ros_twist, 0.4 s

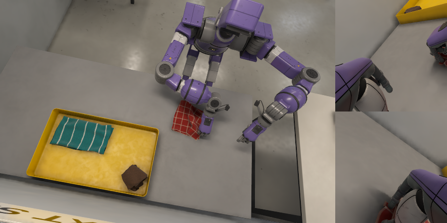R 575 25 815, 0 0 -100, 100 -4 0, 13, tips 15 27 125, 15 66 126, 6 43 74, -10 40 66. L 589 206 917, 0 0 -100, -88 48 0, 27, tips 15 -17 125, 15 -76 125, 6 -43 74, -10 -40 66. Base. Camera 939 -240 1882, -38 4 -93, -20 97 12

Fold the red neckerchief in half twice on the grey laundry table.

right_twist: {linear: {x: 0.000, y: 0.000, z: 0.000}, angular: {x: 0.00, y: 0.00, z: 0.00}}
right_gripper: {position: 0.000}
right_thumb: {thumb_x: 0.000, thumb_y: 0.017, thumb_z: -0.002}
right_index: {index_x: 0.002, index_y: -0.014, index_z: 0.001}
right_middle: {middle_x: 0.000, middle_y: 0.000, middle_z: 0.000}
right_ring: {ring_x: 0.000, ring_y: 0.000, ring_z: 0.000}
left_twist: {linear: {x: 0.000, y: 0.000, z: 0.000}, angular: {x: 0.00, y: 0.00, z: 0.00}}
left_gripper: {position: 0.027}
left_thumb: {thumb_x: 0.000, thumb_y: 0.000, thumb_z: 0.000}
left_index: {index_x: 0.000, index_y: 0.000, index_z: 0.000}
left_middle: {middle_x: 0.000, middle_y: 0.000, middle_z: 0.000}
left_ring: {ring_x: 0.000, ring_y: 0.000, ring_z: 0.000}
cmd_vel: {linear: {x: 0.000, y: 0.000}, angular: {z: 0.000}}
